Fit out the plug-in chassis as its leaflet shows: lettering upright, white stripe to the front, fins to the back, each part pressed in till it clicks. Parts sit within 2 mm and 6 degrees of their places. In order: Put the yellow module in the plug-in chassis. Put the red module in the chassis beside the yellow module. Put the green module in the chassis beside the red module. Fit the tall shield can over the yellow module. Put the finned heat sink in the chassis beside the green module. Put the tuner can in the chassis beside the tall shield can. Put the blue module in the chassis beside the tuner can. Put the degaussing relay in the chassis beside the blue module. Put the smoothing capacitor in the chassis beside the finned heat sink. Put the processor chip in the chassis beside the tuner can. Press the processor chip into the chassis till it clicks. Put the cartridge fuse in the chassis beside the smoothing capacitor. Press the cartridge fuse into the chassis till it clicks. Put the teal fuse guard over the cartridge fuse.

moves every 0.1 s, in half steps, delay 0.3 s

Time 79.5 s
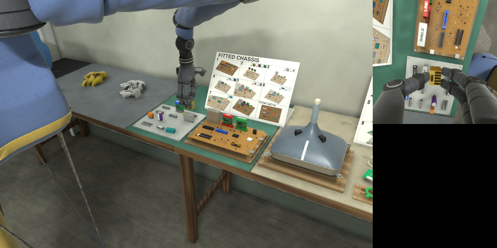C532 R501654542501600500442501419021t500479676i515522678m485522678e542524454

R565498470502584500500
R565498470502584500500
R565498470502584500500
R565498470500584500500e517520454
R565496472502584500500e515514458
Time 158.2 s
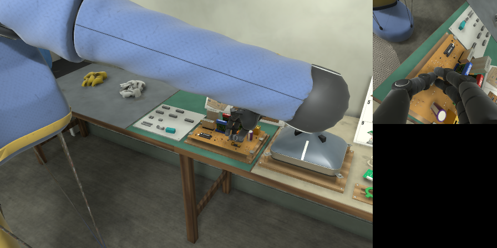C532 R542672493459585533498462593000t500492676i515507677m485510679e552563365

hold
R498498498500500498500
R498496500
hold
hold
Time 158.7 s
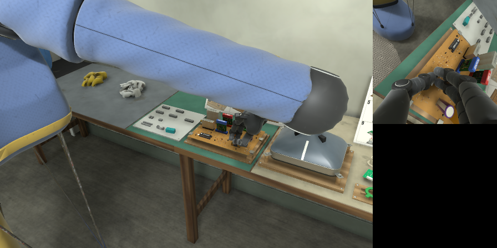C532 R543675492459585533498463593000t500492676i515507677m485510679e552564365

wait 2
R496500496502498500500
R495504494504496498500
R495508494
R496506498
R496506500
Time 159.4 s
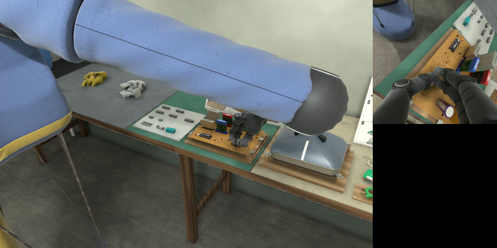C532 R543676492459585534496462592000t500492676i515507677m485510679e552564365

R498508500
R498508498
R498506498t500504499m500496499
R498506500t500504498i500499499m500495498
Rt500505498i500498499m500494498
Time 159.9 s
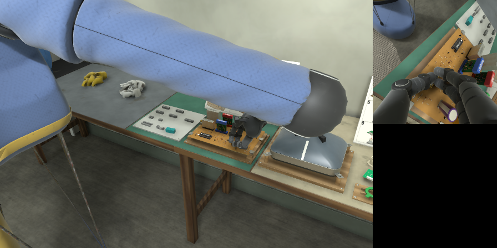C532 R543678492460585534496461592000t500492676i515507677m485510679e551565365

Rt500505498m500493498
Rt500506497i500497499m500492497
R498502500t500505498i500498499m500494498
R498500500t500502499i500499499m500498499
R498498500t500499500i500501500m500501500
R498496500t500497500i500503500m500502500
R498494500t500496500i500504500m500503500
R498490500t500495500i500505500m500505500
R496484498498500498500t500486501i500513501m500511500
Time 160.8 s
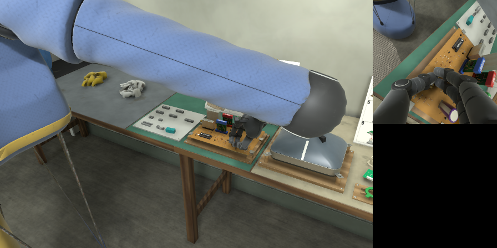C532 R543678492460585534496461592000t500491675i515507677m485511679e551565365

R494478497489506491500t500484501i500513501m500511499
R487476495480510480500t500489501i500511501m500508499
R485480494475512475500
R485488492473514475500m500501500e510484539
R487494491471514475500
